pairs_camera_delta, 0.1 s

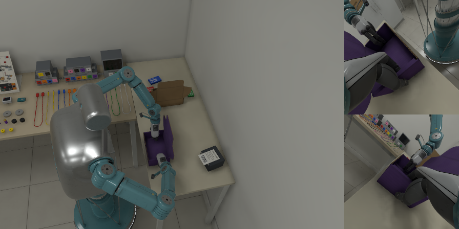R -79 304 1764, -12 39 91, -19 -91 36, 5, tips 15 37 122, 20 56 124, 5 57 123. L -126 147 1888, -12 40 91, -20 -91 37, 4, tips 13 -33 124, 17 -52 124, 4 -53 124. Base. Camera 2387, 6 -63 -78

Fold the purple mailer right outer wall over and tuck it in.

R: position x=+0 y=-2 z=+2 rotation rx=-4.5 ry=+0.4 rz=-0.7 grip=-5 thumb thumb_x=+3 thumb_y=+20 thumb_z=-9 index index_x=+0 index_y=-12 index_z=-5 middle middle_x=+0 middle_y=-2 middle_z=-1 | L: position x=+1 y=+1 z=-1 rotation rx=+0.3 ry=-0.1 rz=+0.0 grip=-4 thumb thumb_x=+3 thumb_y=-31 thumb_z=-14 index index_x=+3 index_y=+16 index_z=-7 middle middle_x=+1 middle_y=+9 middle_z=-4 | base forward=+0 left=+0 turn_left=+0.0
